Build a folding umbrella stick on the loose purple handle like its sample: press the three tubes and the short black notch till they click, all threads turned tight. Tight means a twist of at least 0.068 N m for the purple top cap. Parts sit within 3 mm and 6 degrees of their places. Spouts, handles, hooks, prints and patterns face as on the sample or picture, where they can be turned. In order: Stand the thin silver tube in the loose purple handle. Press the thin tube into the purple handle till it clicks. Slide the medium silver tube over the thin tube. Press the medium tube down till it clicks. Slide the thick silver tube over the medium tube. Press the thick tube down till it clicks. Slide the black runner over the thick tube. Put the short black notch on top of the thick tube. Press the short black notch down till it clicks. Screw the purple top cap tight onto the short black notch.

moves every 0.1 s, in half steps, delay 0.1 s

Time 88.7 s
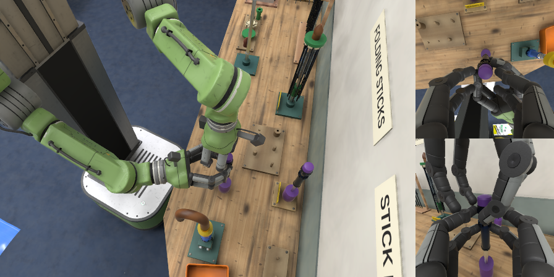C560 R510666326599504515515500401023t518481646i518520647m482515645r482485645e386632350 L507657329501600501461501408032t518524646i518476647m482475647r482525647e467599394

hold
L499496503t501496501i500505500r500495500
L500490500498502501500
L502486499498504501500t500495500i500505500r500494500
Lt500494500i500505500r500494500
Lt500497499i500503499m500502500r500497499
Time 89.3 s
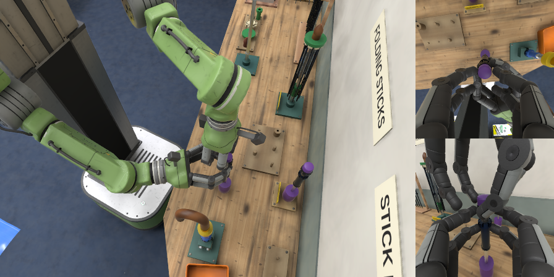C560 R510666327599504515515500401023t518481646i518520646m482515645r482485645e386632350 L508655328500600500460500408022t518518647i518481647m482476646r482518647e467598394

Lt500495498i500508497m500508498r500493497
L500498504500512500500t500492496i500512495m500512496r500490495
L502498508502542499500t500492497m500510497r500491497
Re504500498 L506498513502574499500t500491497i500512496m500507498r500494498e502520504
Re498506501 L509498514500600500500t500491497i500513496m500505499r500496499e503516501
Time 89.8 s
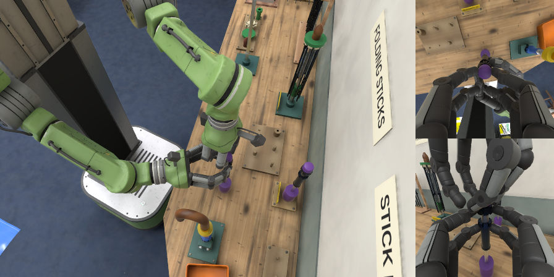C560 R510666327599504515515500401023t518481646i518520646m482515645r482485645e386632350 L508656329501600501442501418019t518517646i518482646m482487643r482508643e467600394

L513498514500616500500
L516496510500620500500
L518496505501622502500
L518498500501620502500
L517498498500620500500
